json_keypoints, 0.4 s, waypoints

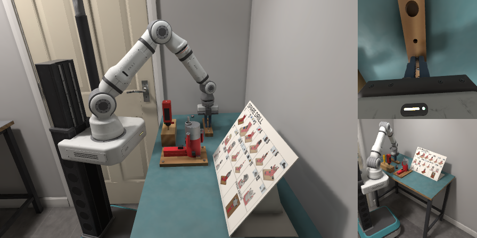R 483 325 35, 0 0 -100, 97 25 0, 8. Camera 667 -790 564, -28 88 -39, 96 28 -5
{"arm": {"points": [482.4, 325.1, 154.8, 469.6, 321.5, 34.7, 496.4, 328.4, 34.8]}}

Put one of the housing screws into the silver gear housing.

{"arm": {"points": [481.4, 304.9, 200.6, 471.7, 303.1, 80.6, 491.1, 308.0, 80.6]}}
